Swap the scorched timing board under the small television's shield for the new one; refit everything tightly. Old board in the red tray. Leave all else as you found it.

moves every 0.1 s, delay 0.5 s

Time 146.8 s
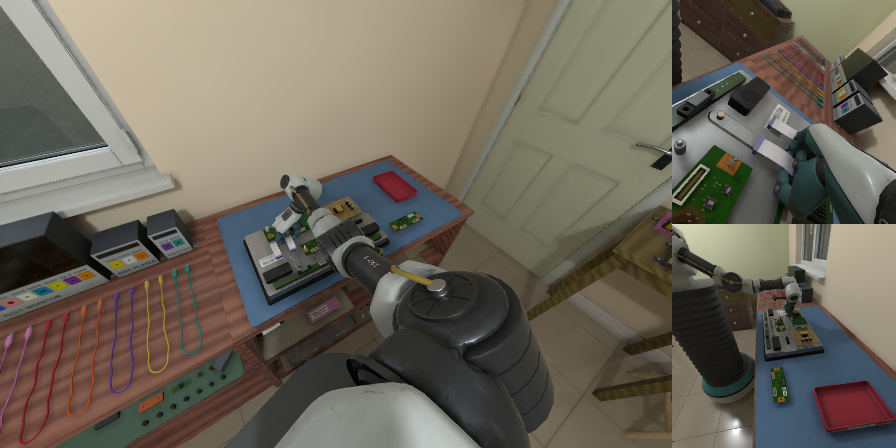C547 R458665384500600500414500450000t518536607i519558608m506543574r490541566l479539560e504600327 E454546

Rt499483500i498514499
Rt499484501m500501503
Rt499494500
Rt500500499
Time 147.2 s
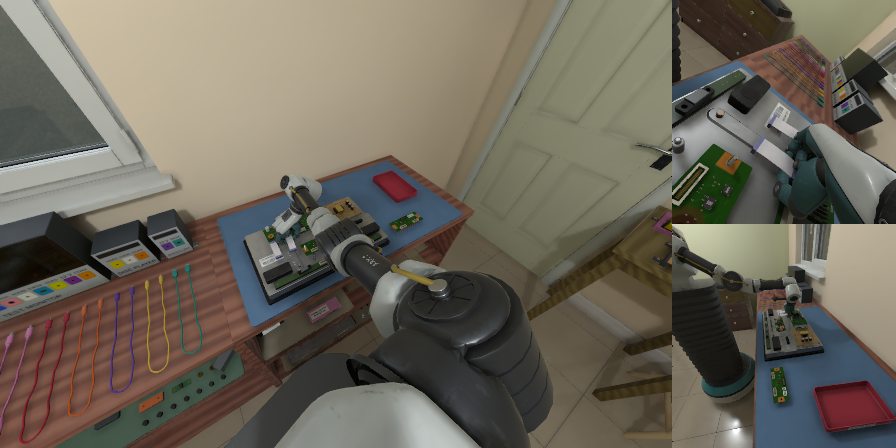C546 R458665385500600500414500450000t518536607i519558608m506543573r490541566l479539560e504599328 E454546

Rt500502499
R501498498t500502500m500500503
R501492498
R502485497m500500503
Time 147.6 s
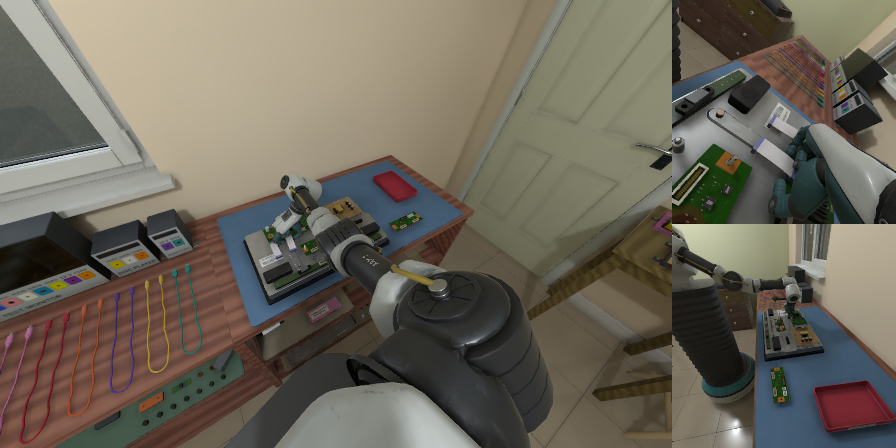C546 R458665385499600500414500450022t517520607i517571607m506543573r490541566l479539560e504599328 E454546

R504479497m500500501
R508477496m500500499
R510477495m500500498
R508482495
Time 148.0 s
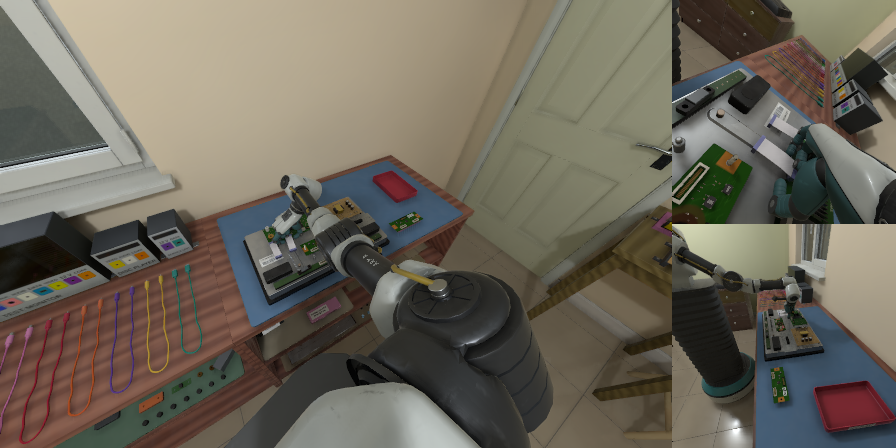C546 R458665385500600500414500450020t517522606i517571607m506543574r490541566l479539560e504599328 E454546

R505490497
hold
R500498499
hold
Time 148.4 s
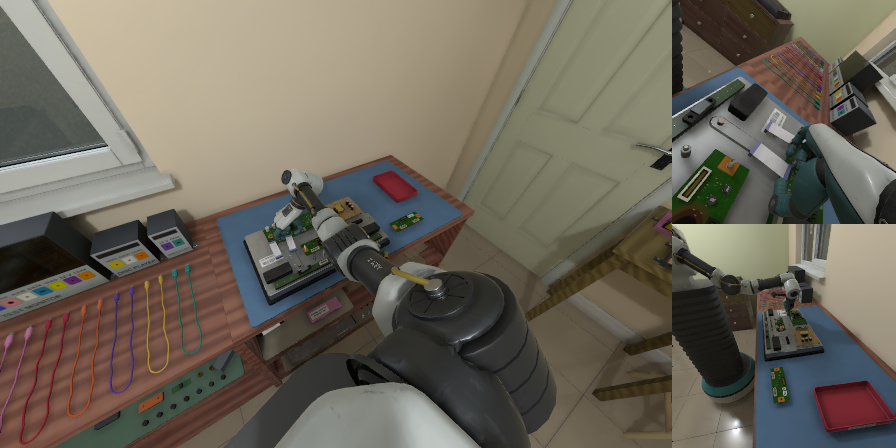C547 R460658384500600500413500450020t516523607i517571607m506543576r490541566l479539560e508602326 E454546

R500496498
R500489498
R500483498
R500484499
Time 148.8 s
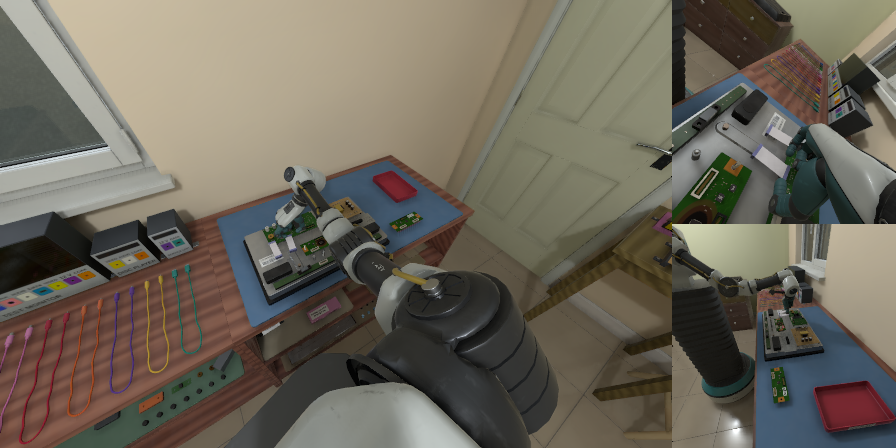C547 R461655383500600500413500450020t516523607i517571607m506543575r490541566l479539560e512604326 E454546

hold
hold
hold
Ri500500501
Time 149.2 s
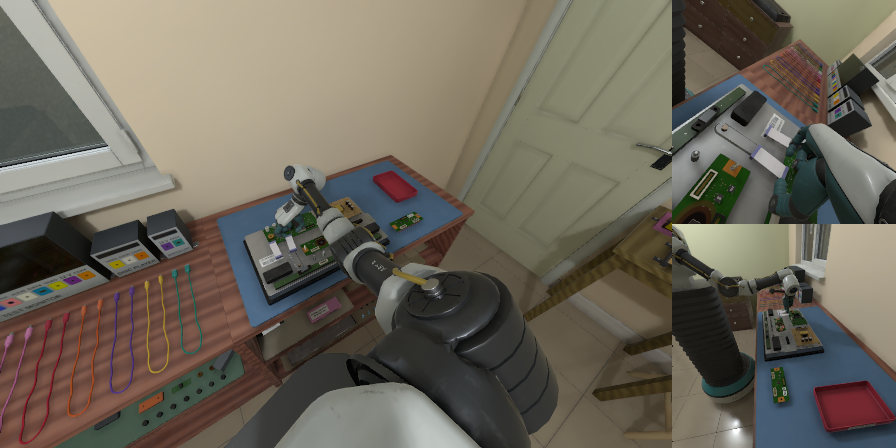C547 R461653383500600500413500450020t516523607i517571607m506543575r490541566l479539560e512604326 E454546

Rt501498504i500504506m500500504
Rt501489513i501514515m499504522
Rt502477517i503526516m498527543
Rt498470512i505527510m499552545
Rt499476504i506519502m500556528
Rt498488500m502537508
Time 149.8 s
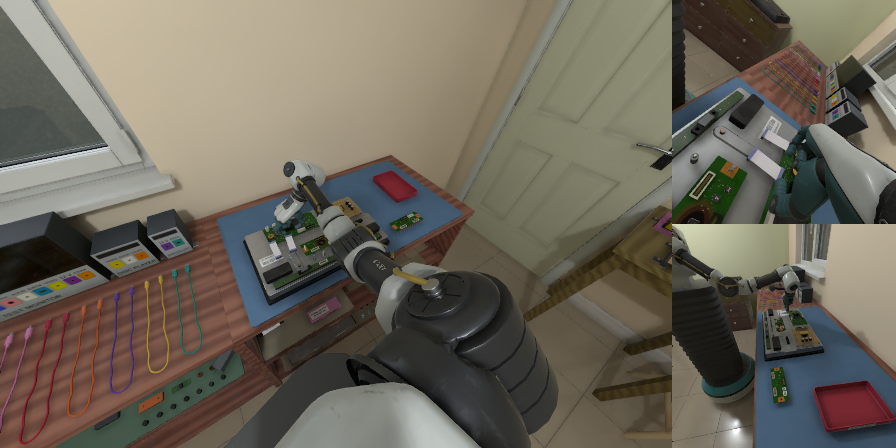C547 R461650384500600500413500450020t516523607i517572607m506543575r490541566l479539560e512604326 E454546

Rt499495499m502518500
Ri501501500
hold
hold
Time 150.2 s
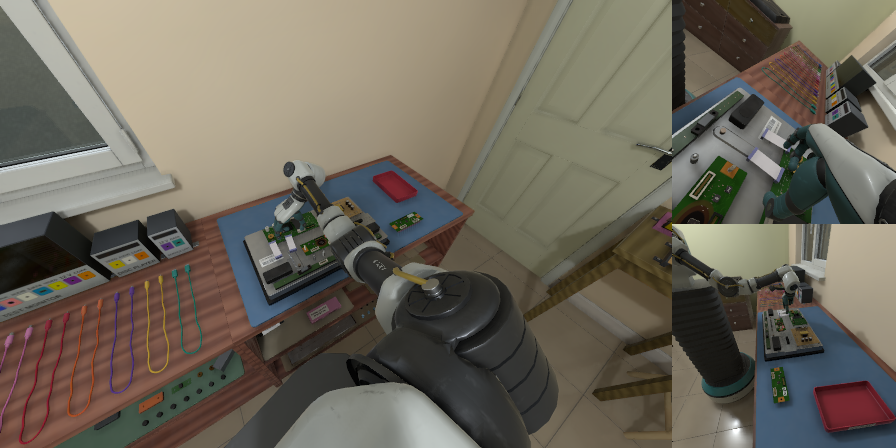C547 R461650384500600500413500450065t518501624i519597625m504566617r490541566l479539560e512604326 E454546

hold
R505498498500507500500t500512501i500492501m500492500
R509498498500515500500t500516501i500488501m500489500
R513498498500520500500t500515501i500487501m500489500
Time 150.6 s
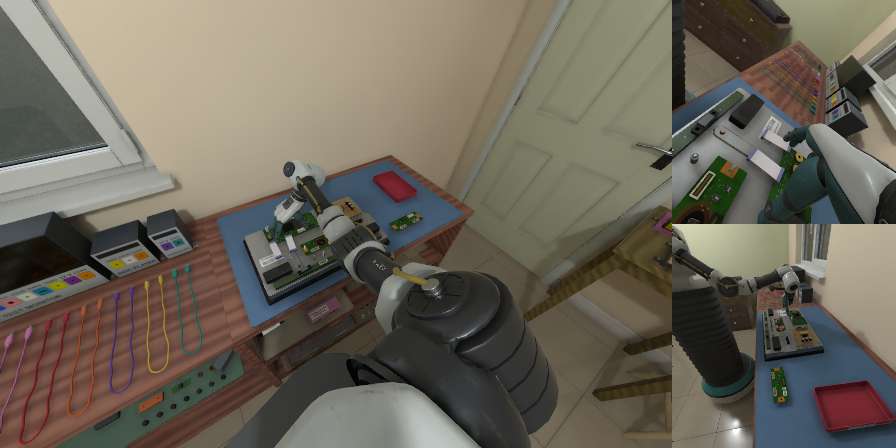C547 R461650384500600500413500450096t515488623i523606624m506605625r490541566l479539560e512604326 E454546

R512497498500521500500t500506500i500489500m500488500
R513497498500521500500t500505500i500496500m500495500
R512497497500521500500i500497500m500495500
R512497497500521500500t500505500m500499500
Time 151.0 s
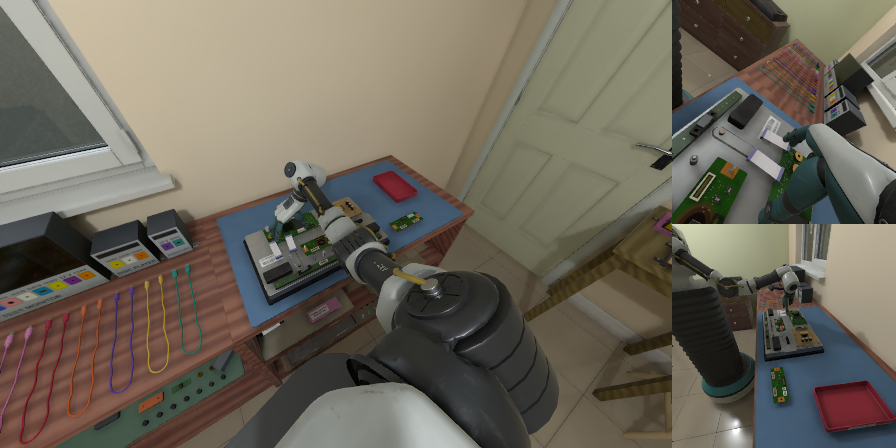C547 R462650383500600500411500455092t515494624i523601625m507602625r490541566l479539560e514605326 E454546

R512497498500520500500t500514499i500494500m500493499r500500498l500500498
R512498498500520500500t500504500i500499500m500498500r500499500l500500499
R512498498500520500500t500511499i500493500m500492499r500500498l500500498
R512498498500521500500t500492500i500501499m500501500r500500501l500500501
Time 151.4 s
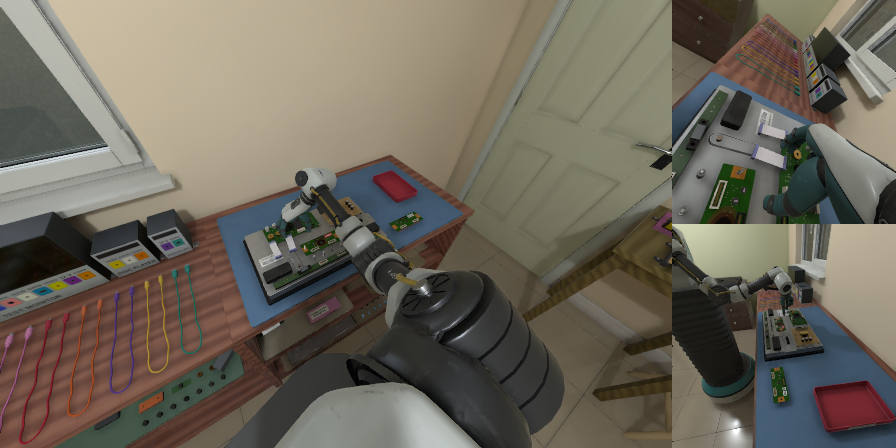C547 R467650383500600500402500481069t515505624i523589626m507590625r490541566l479539560e525611322 E454546

R512497498500520500500i500501500
R512497498500520500500
R512497498501520500500
R512498498501521500500
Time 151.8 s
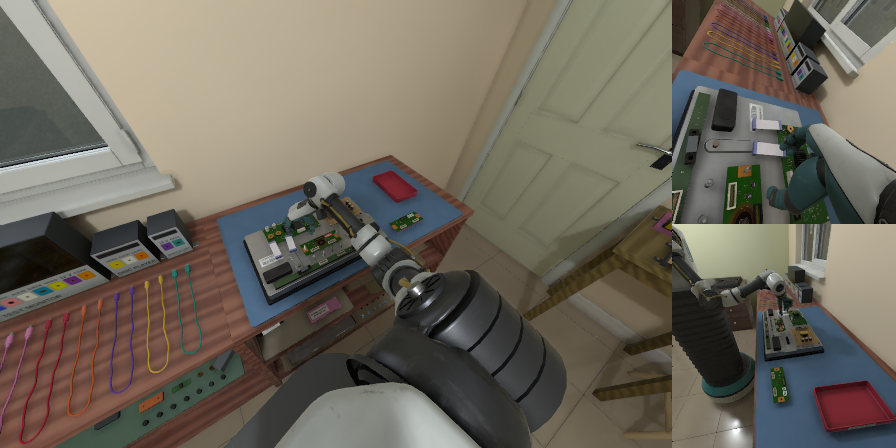C547 R472650383500600500400500508056t515514624i523586626m506586625r490540565l478539559e536614318 E454546

R511498498500521500500
R511498498500520500500
R511497498500520500500
R512498498500520500500
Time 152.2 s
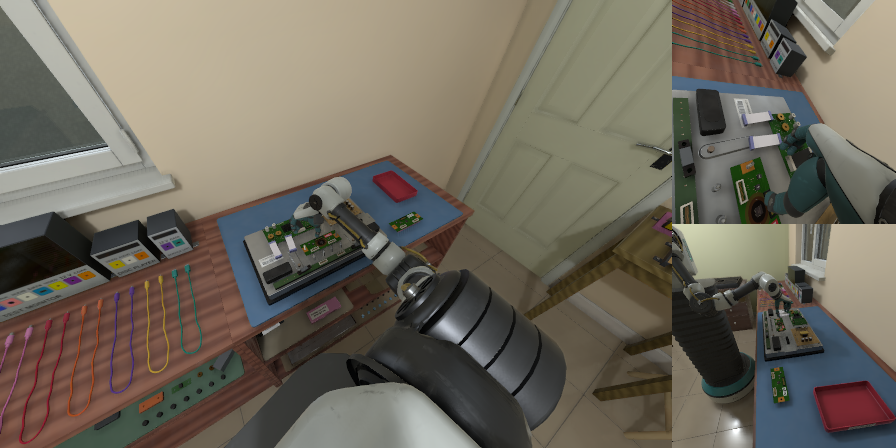C547 R476649383500600500406500535063t515508624i524587626m506586625r490540566l478539559e545616314 E454546

R512498499500521499500
R510499499500520499500
R509501498500520500500
R508505498500516500500
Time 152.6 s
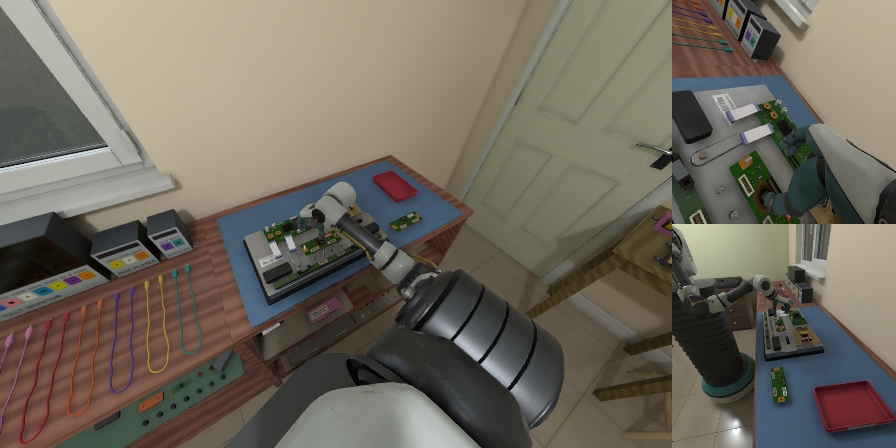C547 R481649382500600500419500559064t515507624i524587626m506586625r490540566l478539560e551617310 E454546

R508510498500511500500
R505518499500506499500
R502522499
R499516499
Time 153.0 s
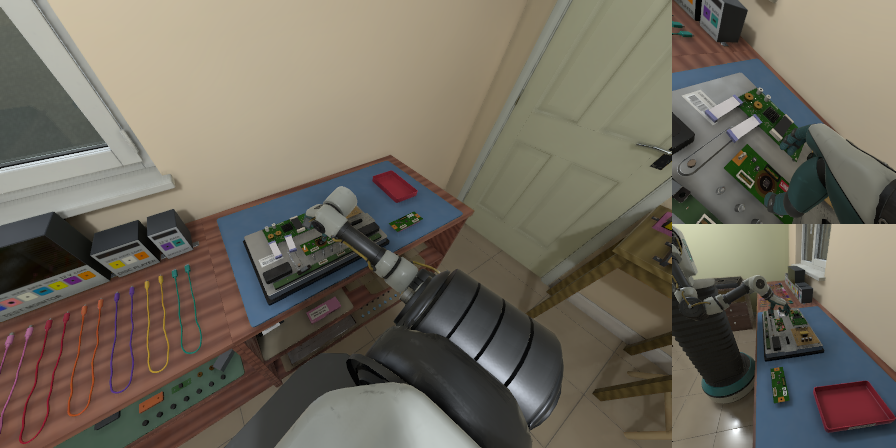C546 R485649382500600500438500579064t515507624i524587626m506586625r490540566l478539560e553619306 E454546

R499506499
hold
hold
R499505499
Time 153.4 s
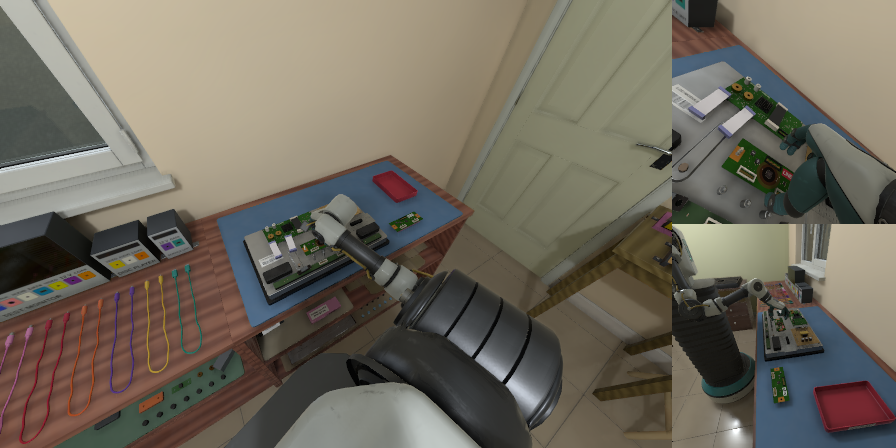C546 R488654382500600500450500586064t515507624i524587626m506586625r490540566l478539560e553622302 E454546

R499511500501500501500
R499513499
R499509499
R499504499
hold
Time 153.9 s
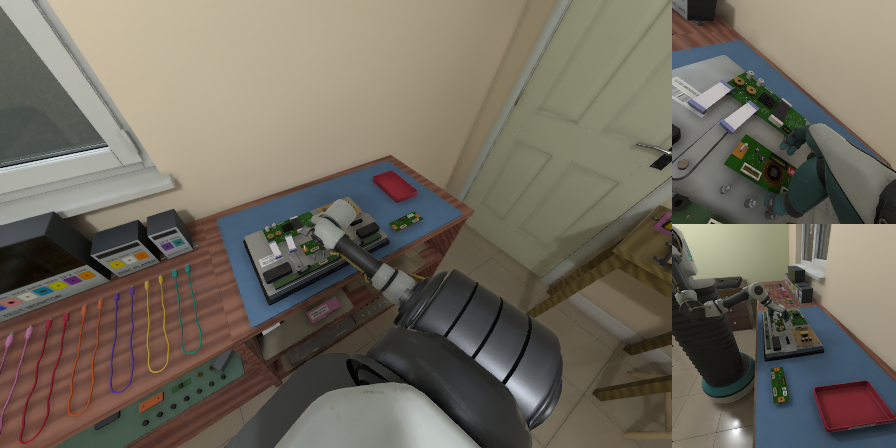C546 R488657382500600500450500586064t515507624i524587626m506586625r490540566l478539560e551623300 E454546

R500499499
hold
hold
Rt499507500i500490499m500495500
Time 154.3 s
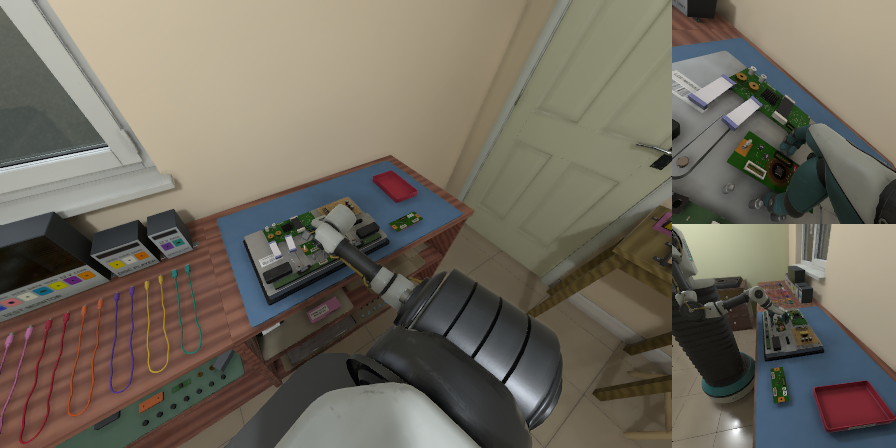C546 R488662382499600501450499586064t515507624i524587626m506586625r490540566l478539560e550624299 E454546

hold
Ri500496500
Rt500505500m500495500
Rt500505500m500495500
Rm500500501
Rt500505500m500501500
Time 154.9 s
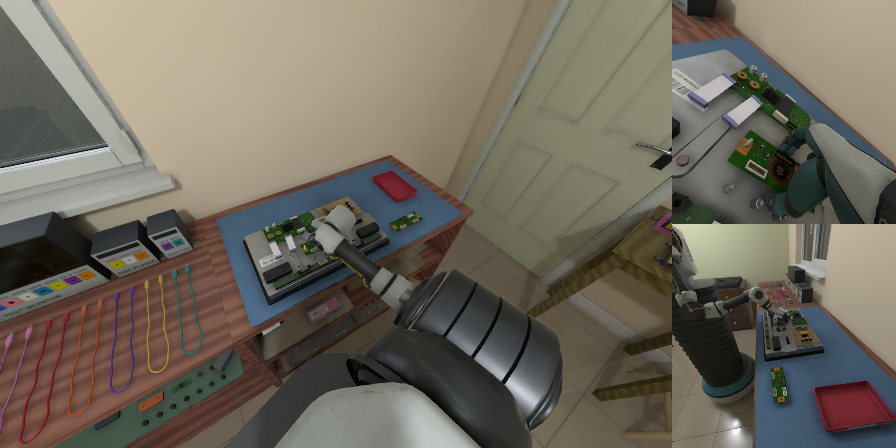C546 R488662382499600501450499586059t515508624i524582625m506584625r490540566l478539560e550624299 E454546

Ri500498500m500498500
R499500500t501510500i500495500m500494499r500500497l501500498
Rt501515498i500492499m500491498
Rl501500497
Rt501517498i499493499m499492498r499500497
Rt501516498l501500498
Rr500500497l500500498
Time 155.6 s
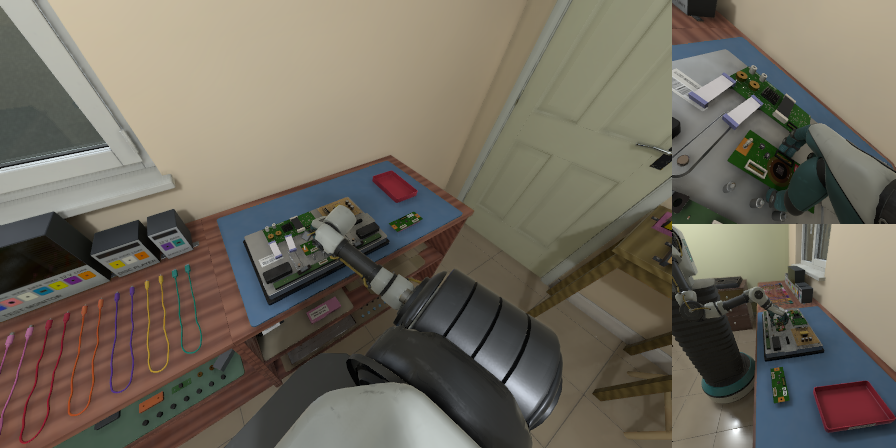C546 R488662382499600501450499586054t515512624i524581626m507581625r490540566l478539560e550624299 E454546

Rr500500497l500500498
hold
R500499499r500501497l500501498
R500498499
R500497499
R499496499r500501498l500501498
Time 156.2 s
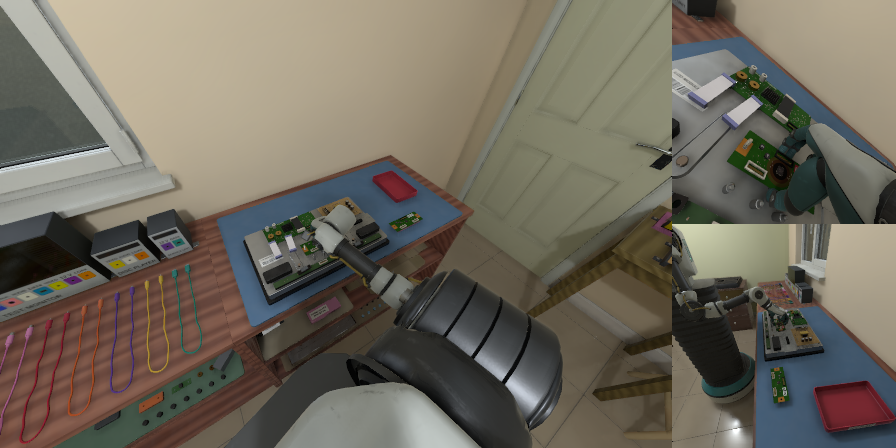C546 R488662382499600501450499586051t515513624i523579625m506579625r490540561l479540555e550624299 E454546

R499495499
hold
Rr499501499l500501499
hold
hold
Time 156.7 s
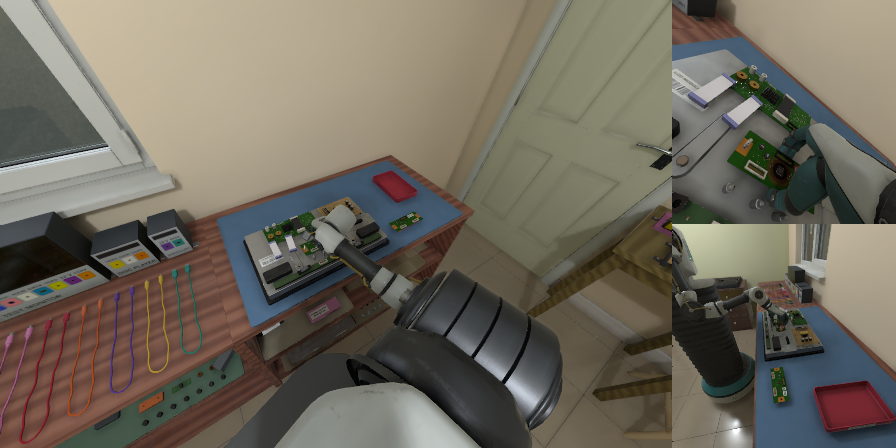C547 R488662382499600501450499586051t515513624i523579625m506579625r490541558l478540553e550624299 E454546

R499497500501500498500t500517498m500492499r500501500
R499496500501500497500
hold
R499497499501500499500
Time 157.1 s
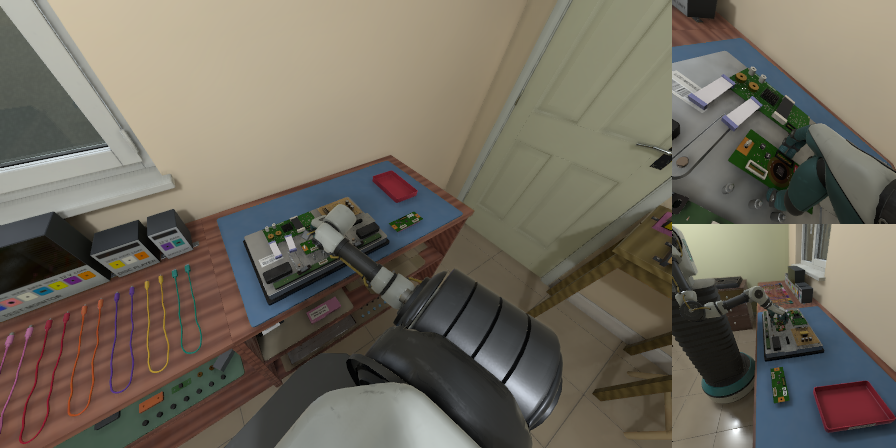C546 R488661382499600501450499586051t515513624i523579625m506579625r490542556l478542551e550624299 E454546

R499498499
hold
hold
R499497499
R499495498
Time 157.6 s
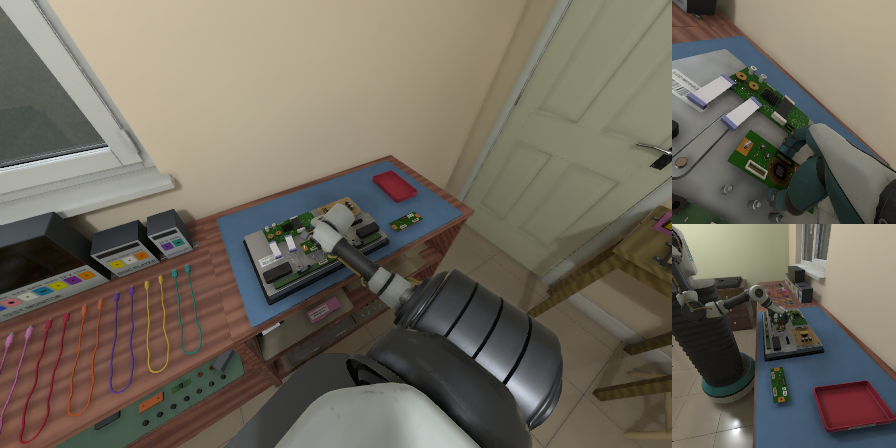C546 R488660382502600502450499586051t514513624i523579625m506579625r490543556l478542551e549625299 E454546

R499493498
R500493499
R500495499
hold
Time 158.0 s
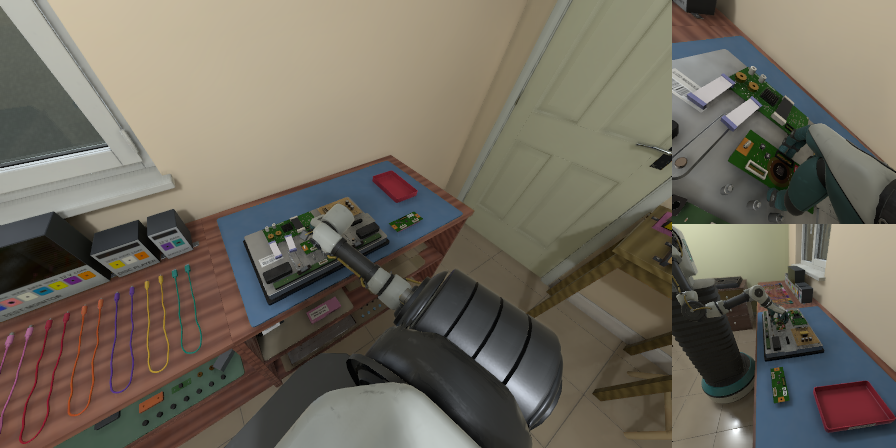C546 R488660382502600502450499586051t514513624i523579625m506579625r490543556l478542551e549625299 E454546

hold
R499497499
R499495499
R499493500
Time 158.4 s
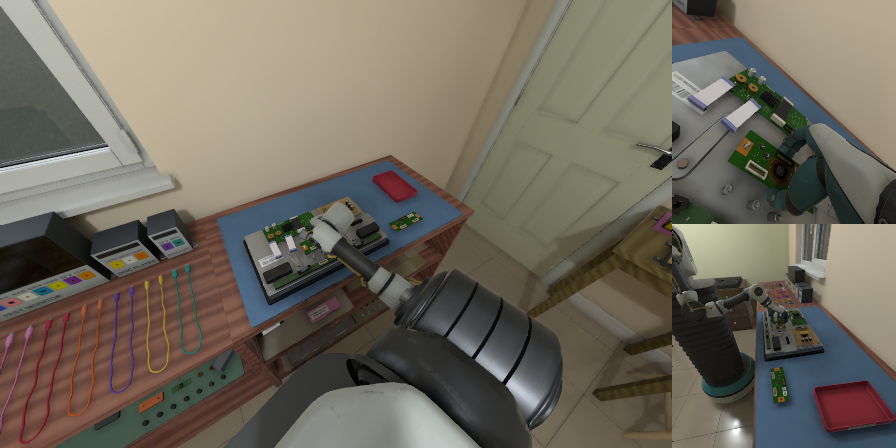C546 R488659382502600502450499586051t514513624i523579625m506579626r490543556l478542551e549625299 E454546

R500493500
R500495499
hold
R499498499
hold
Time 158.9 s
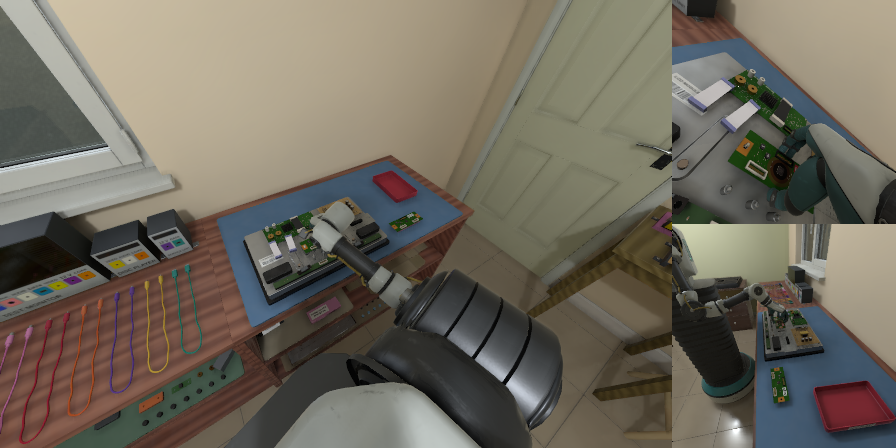C546 R487658382502600502450499586051t514513624i523579625m506579626r490543556l478542551e549624299 E454546

hold
R500497499t502517498i500492499m500491498
R500495499
R500493499
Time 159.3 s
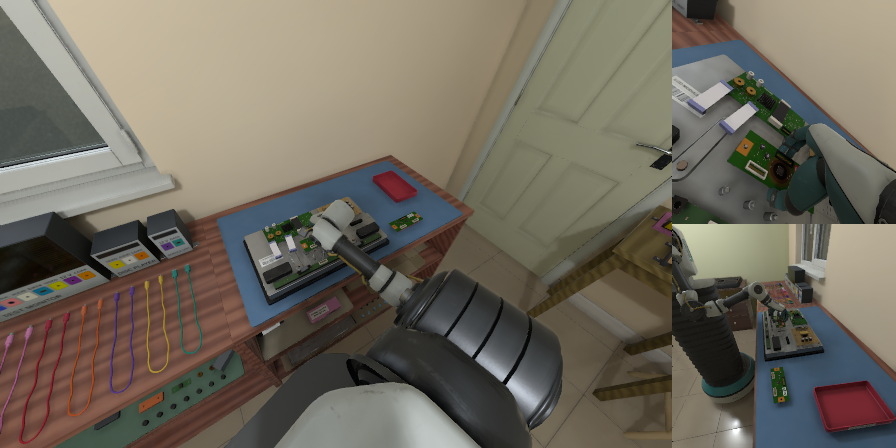C546 R488656382502600502450499586051t514513624i523579625m506579626r490543556l478542551e550624300 E454546

R499493499
hold
R499497499
hold
hold
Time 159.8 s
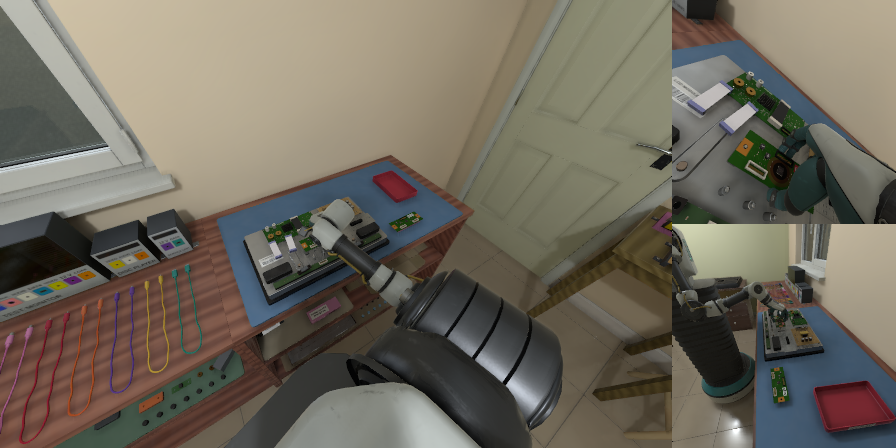C546 R488656382502600502450499586051t515513624i524579625m506579625r490543556l478542551e550624300 E454546

R499493499
R499486499499500500500
R499478500499500501500
R500475500498500502500
R500481499
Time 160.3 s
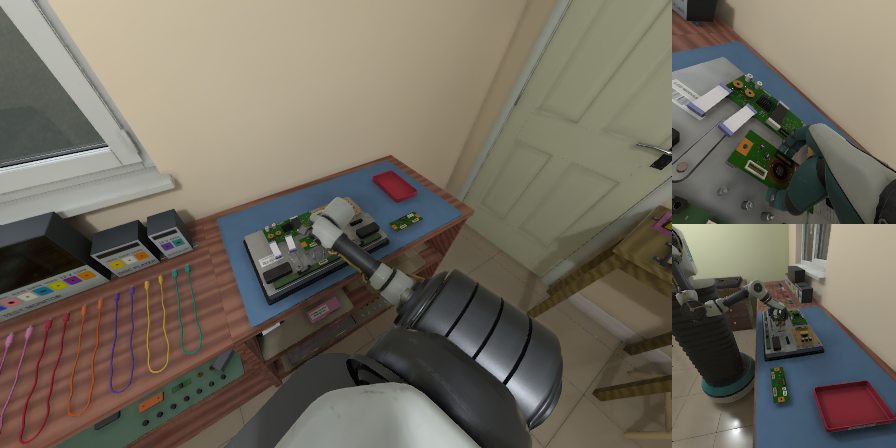C546 R488654382502600502450499586051t515513624i524579625m506579625r490543556l478542551e550623300 E454546

hold
hold
hold
hold
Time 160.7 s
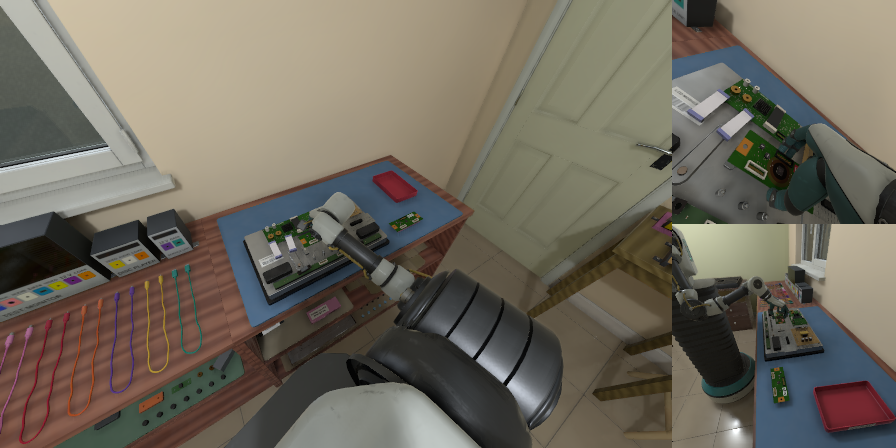C546 R487649382501600501450499586051t515513624i524579625m506579625r490543556l478542551e551622302 E454546

B499499501
B498496502
B497493503
B496490505
B494487507
B492485508
